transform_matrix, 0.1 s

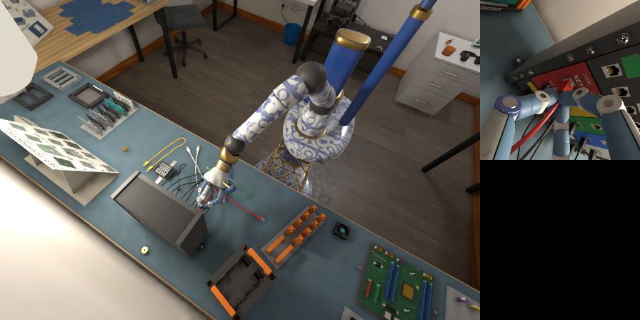R 693 -246 176, 84 -7 -54, 19 -89 42, 3, tips 0 -11 145, 7 4 142, -7 6 145. Base. Camera 905 -47 953, -49 -18 -85, -44 89 7
matrix: 0.504 0.193 0.842 0.693 0.456 -0.887 -0.069 -0.246 0.734 0.419 -0.535 0.176; gripper: 0.003; thumb: 0.000 -0.011 0.145; index: 0.007 0.004 0.142; middle: -0.007 0.006 0.145
base: 0.000 0.000 0.000

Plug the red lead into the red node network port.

matrix: 0.505 0.192 0.841 0.665 0.455 -0.888 -0.070 -0.244 0.733 0.418 -0.536 0.195; gripper: 0.025; thumb: 0.000 -0.021 0.147; index: 0.017 0.010 0.147; middle: -0.019 0.010 0.147
